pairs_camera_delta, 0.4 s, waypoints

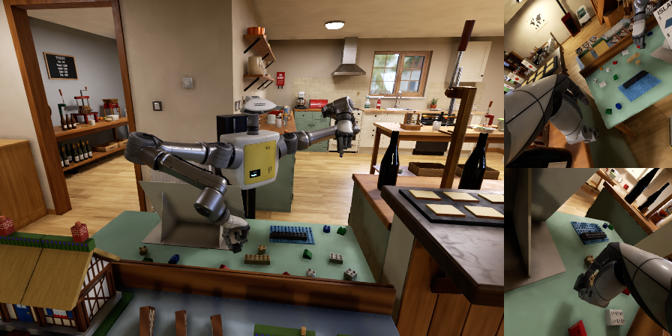R -58 290 974, -1 95 30, 87 -14 47, 13, tips 15 29 134, 17 69 135, 7 47 73, -11 44 64. L 411 -74 1212, -1 95 31, 13 -30 94, 34, tips 13 -16 134, 16 -85 135, 7 -47 80, -11 -44 71. Base. Camera 637, 0 -95 -30

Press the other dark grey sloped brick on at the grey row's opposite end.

R: position x=+102 y=-27 z=+36 rotation rx=+0.0 ry=-16.9 rz=-5.2 grip=-13 thumb thumb_x=+6 thumb_y=+41 thumb_z=-18 index index_x=+7 index_y=-41 index_z=-21 middle middle_x=+0 middle_y=+1 middle_z=-4 ring ring_x=+0 ring_y=+2 ring_z=-4 | L: position x=+1 y=+1 z=+0 grip=-1 thumb thumb_x=+0 thumb_y=+0 thumb_z=+0 index index_x=+0 index_y=+0 index_z=+0 middle middle_x=+0 middle_y=+0 middle_z=+0 ring ring_x=+0 ring_y=+0 ring_z=-1 | base forward=+0 left=+0 turn_left=+0.0
